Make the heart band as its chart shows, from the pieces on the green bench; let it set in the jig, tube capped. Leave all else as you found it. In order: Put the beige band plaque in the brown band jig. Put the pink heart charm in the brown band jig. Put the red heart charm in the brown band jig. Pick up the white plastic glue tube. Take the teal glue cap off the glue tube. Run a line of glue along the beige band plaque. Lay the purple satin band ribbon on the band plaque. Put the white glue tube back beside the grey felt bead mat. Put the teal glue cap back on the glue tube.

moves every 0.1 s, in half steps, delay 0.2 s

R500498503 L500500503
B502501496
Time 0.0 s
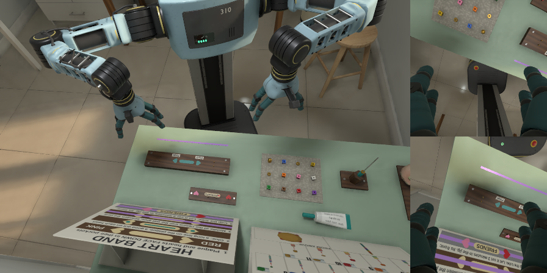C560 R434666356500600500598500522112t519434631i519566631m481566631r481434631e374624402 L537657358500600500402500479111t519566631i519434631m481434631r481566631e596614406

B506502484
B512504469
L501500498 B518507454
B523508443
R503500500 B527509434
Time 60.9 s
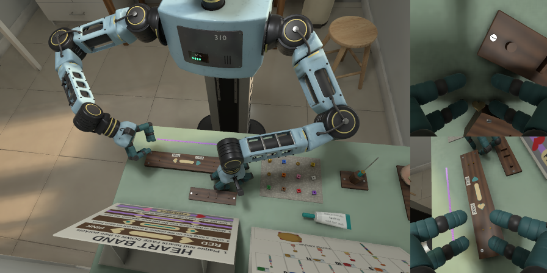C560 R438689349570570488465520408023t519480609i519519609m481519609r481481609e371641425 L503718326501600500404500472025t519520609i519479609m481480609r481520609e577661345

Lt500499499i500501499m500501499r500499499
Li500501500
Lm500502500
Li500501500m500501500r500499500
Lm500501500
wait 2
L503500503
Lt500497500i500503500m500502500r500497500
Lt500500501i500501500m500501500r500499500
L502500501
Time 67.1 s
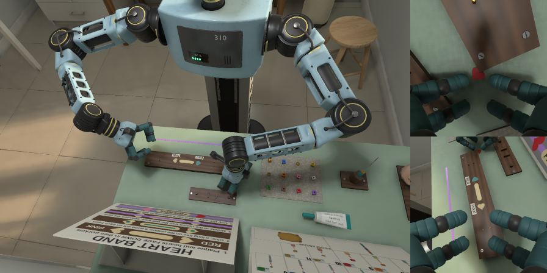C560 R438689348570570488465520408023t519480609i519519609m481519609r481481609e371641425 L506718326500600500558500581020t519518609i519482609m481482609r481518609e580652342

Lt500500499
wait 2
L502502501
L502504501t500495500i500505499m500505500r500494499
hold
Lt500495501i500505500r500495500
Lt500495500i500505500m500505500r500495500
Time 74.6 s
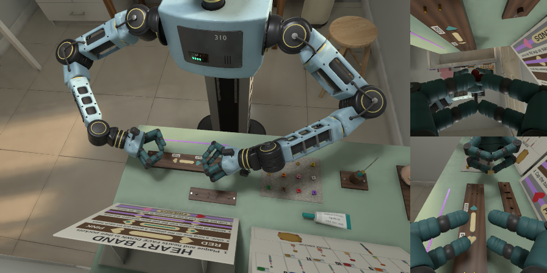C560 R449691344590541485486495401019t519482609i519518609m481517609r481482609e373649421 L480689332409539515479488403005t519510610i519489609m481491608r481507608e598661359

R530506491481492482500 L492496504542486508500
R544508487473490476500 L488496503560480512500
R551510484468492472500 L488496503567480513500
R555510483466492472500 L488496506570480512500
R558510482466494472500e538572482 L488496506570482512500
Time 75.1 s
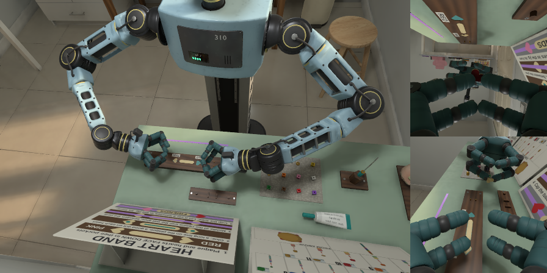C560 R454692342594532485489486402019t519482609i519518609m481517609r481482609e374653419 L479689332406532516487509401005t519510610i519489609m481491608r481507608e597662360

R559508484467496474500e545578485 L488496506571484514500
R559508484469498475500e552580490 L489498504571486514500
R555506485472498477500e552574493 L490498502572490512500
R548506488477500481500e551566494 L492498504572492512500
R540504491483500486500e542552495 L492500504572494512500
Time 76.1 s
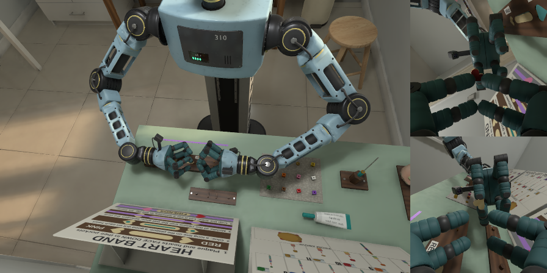C560 R473694336599500484486458410019t519482609i519518609m481517609r481482609e390676414 L475688333401501517492585448005t519510610i519489609m481491608r481507608e593671363

hold
L500498503500500500500
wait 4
R499498502 L499500502
hold
hold
hold
R508498499503498497500
R520498498505496497500
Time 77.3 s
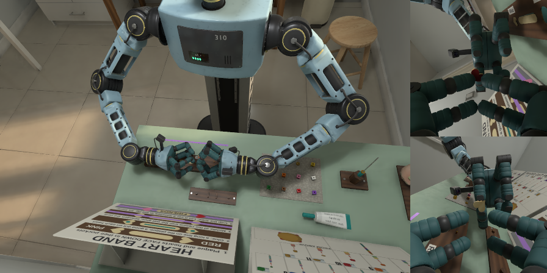C560 R474694336599500484485458411019t519482609i519518609m481517609r481482609e390677414 L474687333401500516492586450005t519510610i519489609m481491608r481507608e593672364

R525498497505494497500
R525498497
R520498498501498498500
R516498500
hold
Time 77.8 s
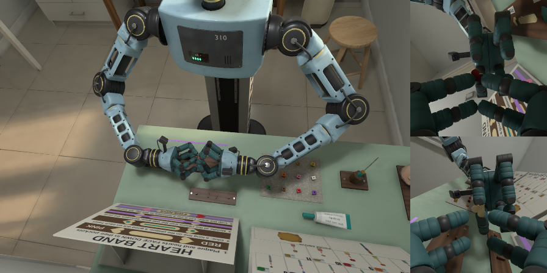C560 R478694335599498487487460409019t519482609i519518609m481517609r481482609e392678411 L475688333401500516492586450005t519510610i519489609m481491608r481507608e593672364

hold
hold
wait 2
R500498503t500505500i500495500m500495500r500505500
hold
Rt500505500i500495500m500495500r500505500
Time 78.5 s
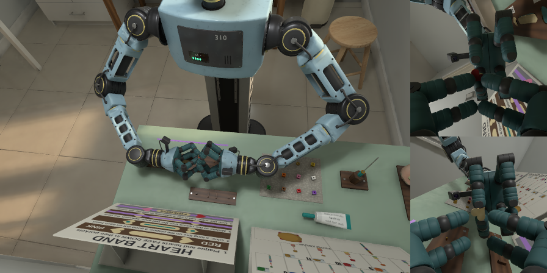C560 R479694335599498487487460409019t519483609i519518609m481517609r481483609e393679411 L475688333401500516492586450005t519510610i519489609m481491608r481507608e593672364

Rt500505500i500495500m500495500r500505500
Rt500505500i500495500m500495500r500505500
Rt500499500i500500499m500495500r500505500
Ri500501500m500495500r500505500
Rt500501499i500499499m500499499r500501499
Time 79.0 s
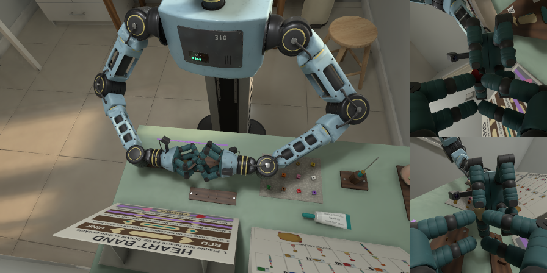C560 R479694335599498487487460409006t519489610i519511609m481509609r481490609e393679411 L475687333401500516492586450005t519510610i519489609m481491608r481507608e593672364

Rt500503499i500497499m500499498r500501498
hold
Rt500503499
R499500502
hold
hold
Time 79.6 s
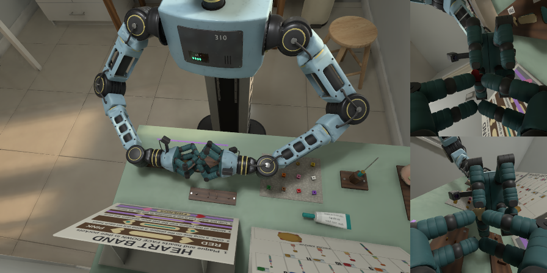C560 R479694335599498487487460409006t519489609i519511609m481507608r481493608e393679411 L475687333401500516492586450005t519510610i519489609m481491608r481507608e593672364

R499498502
hold
hold
R499500502
hold
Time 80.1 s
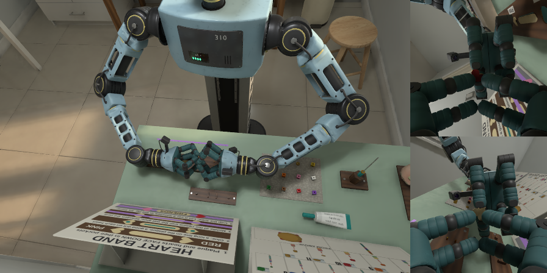C560 R479694335599498487487460409005t519489609i519511609m481507608r481493608e393679411 L475687333401500516492586450005t519510610i519489609m481491608r481507608e593672364

R499500502
Lt500498498i500501500
L500498503
hold
hold
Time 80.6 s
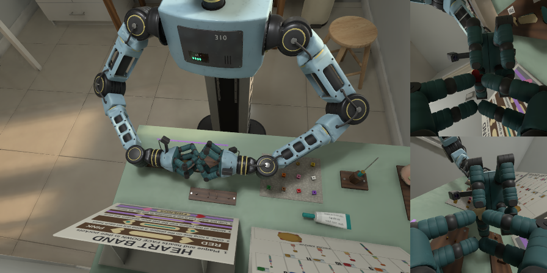C560 R479694335599498487487460409006t519490609i519511610m481507608r481493608e393679411 L474688333401500516492586450005t519510610i519489609m481491608r481507608e593672364

Lt500499499
Lt500500501i500500499
Lt500502500i500498500m500498500r500502500
Ri500496498 Lt500505500i500495500m500495500r500505500
Lt500506499i500496500m500494500r500508500
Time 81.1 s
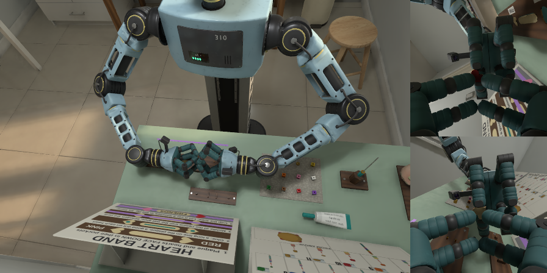C560 R479694335599498487487460409005t519490609i519511610m481507608r481493608e393679411 L474687333401500516492586450005t519510610i519488610m481491608r481507608e593672364

Lt500504500
Lt500501500
hold
Lm500499501
hold
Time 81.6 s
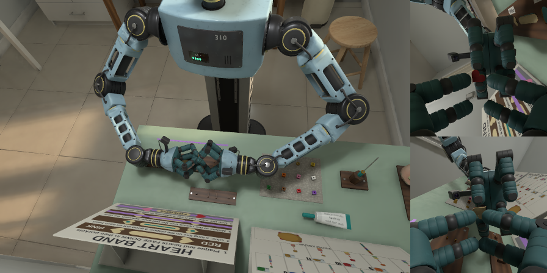C560 R479694335599498487487460409005t519490609i519511610m481507608r481493608e393679411 L474687333401500516492586450015t519516609i519484610m481485608r481515609e593672364

hold
Rt500501499i500497497 Lt500504500i500496500m500496500r500504501
hold
Rr500499500
Ri500498498m500501500 Lr500502500
R493498502i500498499 L510500500497500497500
R482500506 L524498496492500491500i500500499
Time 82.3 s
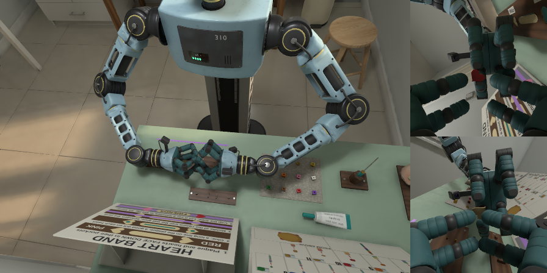C560 R479694335599498487487460409006t519489610i519511609m481507608r481492608e393679411 L474687333401500516492586450022t519519609i519481610m481481609r481519609e593672364

R473500509500500510500e484492513 L547498489483500483500
R468500511497500529500e470474512 L572498481476502476500
R470500509498500544500t500501500r500500501 L595498471467504468500
R474500507497498554500 L612500462462506462500
R479502507498498557500 L622500454460510457500t500509503i500491503m500491503r500509503
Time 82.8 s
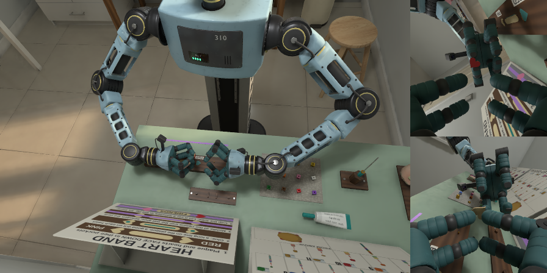C560 R475694336599506487490459409006t519489609i519511609m481508608r481492608e391677413 L482688331402511516500582442023t519520609i519481609m481481609r481519609e598667364

R484502507496496559500t500501499i500499499 L627502450458512456500i500491504m500490504r500509504
R488504508496496559500 L628502449458514453500m500492503
R491504508498496560500 L628504446458516453500
R492504507498494560500 L629504445459518452500
R495506506499494558500 L628506443461522453500r500501500
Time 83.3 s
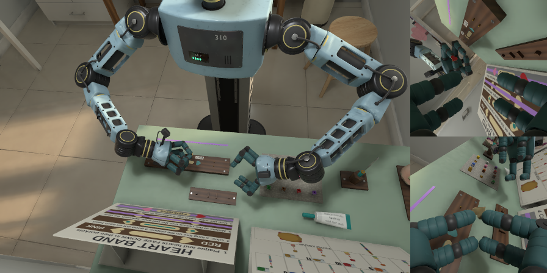C560 R471696338589544488509457410006t519489610i519511609m481508608r481492609e383666410 L507689322411543514516560421039t519528612i519473612m481472613r481528613e608650366

R496508505499492558500 L626506445462524452500
R498510506499492558500e511458442 L626508445465526451500
R498510506499492558500 L625510444466528450500
R498512506501492560500 L625512444467530448500
R499514504501492560500 L623514442469534447500
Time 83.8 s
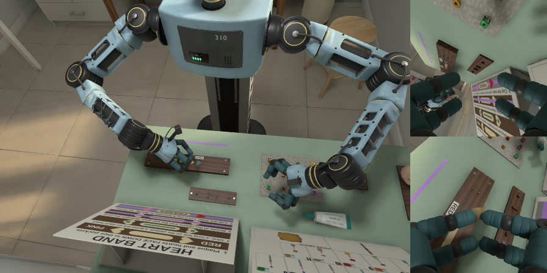C560 R470698339565575492530465411006t519489609i519511609m481508608r481492609e382657402 L532691310431572511517531406040t519528612i519472613m481472613r481529613e611642368

R502516504502492561500 L622518444470536445500
R502520504504490559500 L615522446473536445500
R503524505504490559500 L607528450475538444500e483500473
R503532505503490557500 L588530458479534450500
R503540505504490552500 L562532470485528458500
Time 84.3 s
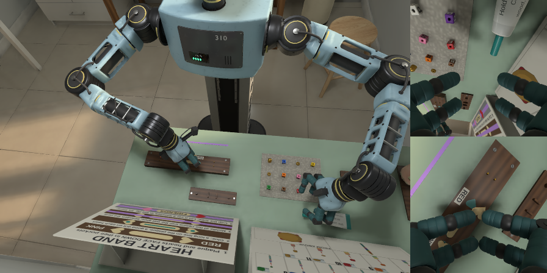C560 R469703340530595496546482413006t519489609i519511609m481508608r481492609e389651388 L557695298462592506500507400040t519528612i519472613m481472613r481529613e610642365

R503542505505492542500 L539528483491520470500
R501540506
R499530504 L507508498
R499518504 L500500500498502496500
R499508504499500502500 L499498502
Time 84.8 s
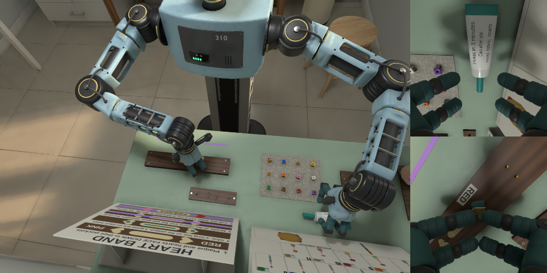C560 R470711340501600500554500416006t519489609i519511609m481508608r481492609e401649377 L569701293485599503485501401040t519528612i519472613m481472613r481529613e607642362

hold
hold
hold
R499502502500496500500
R500506500500492500500
R500510500500492500500
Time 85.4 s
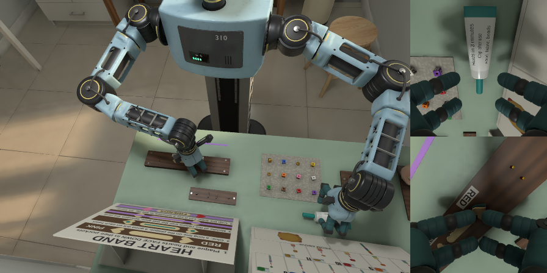C560 R469712341500600500554500416006t519489609i519511609m481508608r481492609e402650377 L569701293486599502485500401040t519528612i519472613m481472613r481529613e607642362

R500510500
R499508502
R499506502
hold
R499502502
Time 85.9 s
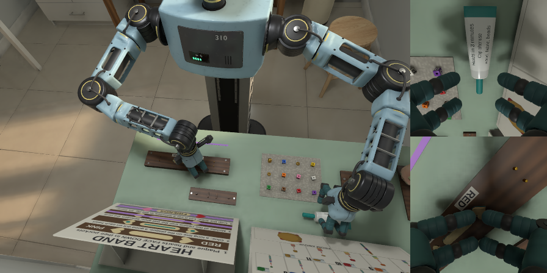C560 R470714340500600500557500418006t519489609i519511609m481508608r481492609e403651376 L569701293486599502485500401040t519528612i519472613m481472613r481529613e607642362

hold
hold
hold
hold
R497500503
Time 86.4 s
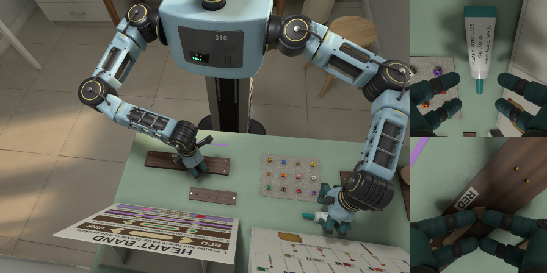C560 R470715340500600500557500418006t519489609i519511609m481508608r481492609e403651377 L569701293486599502485500401040t519528612i519472613m481472613r481529613e607642362

hold
hold
hold
hold
hold
Ri500499500
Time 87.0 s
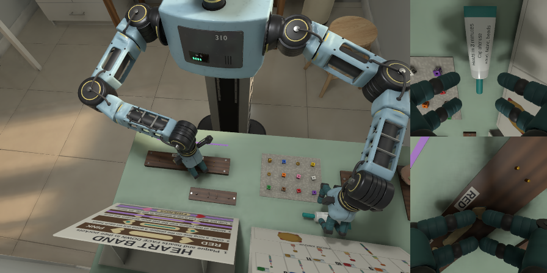C560 R469715340500600500557500418006t519490609i519511609m481508608r481492609e403651377 L569701293486599502485500401040t519528612i519472613m481472613r481529613e607642362

Rt500499500i500501500m500501500r500499500
Rt500496500i500504500m500504500r500496500
Rt500494500i500506500m500506500r500494500
Rt500493500i500507500m500508500r500492500
Rt500494500i500506500m500506501
Rt500495500i500505500
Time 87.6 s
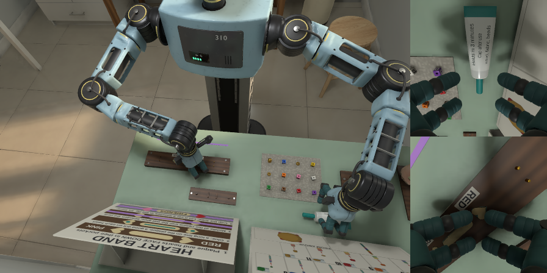C560 R469715340500600500557500418014t519485609i519515609m481512608r481488609e402651377 L569701293486599502485500401040t519528612i519472613m481472613r481529613e607642362

hold
R497494503
R497488503i500499500
R499476502t500501500r500501500
R499466502
R499458502
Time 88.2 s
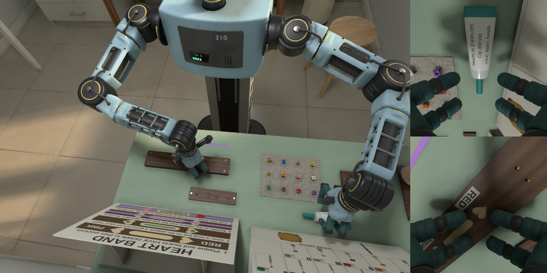C560 R469714340500600500557500418025t519479609i519520609m481517609r481483609e402651377 L569701293486599502485500401040t519528612i519472613m481472613r481529613e607642362

R499454502
R500452503
R499454502
R500466503e499478494
Re501486496
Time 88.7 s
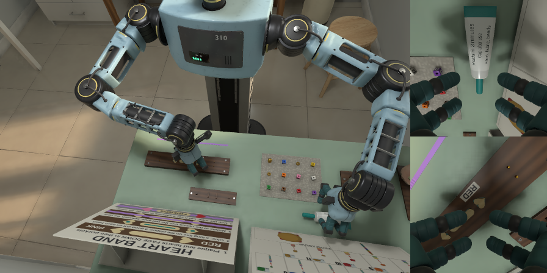C560 R469707340500600500557500418023t519480609i519519609m481517609r481484609e402648376 L569701293486599502485500401040t519528612i519472613m481472613r481529613e607642362

hold
hold
hold
L500490513
L502482522
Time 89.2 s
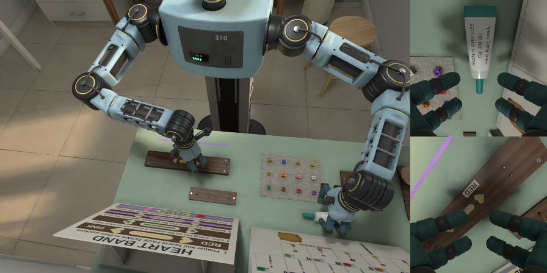C560 R469702340500600500557500418023t519480609i519519609m481517609r481484609e401645376 L569701293486599502485500401040t519528612i519472613m481472613r481529613e607642362

L502482522
hold
hold
hold
hold
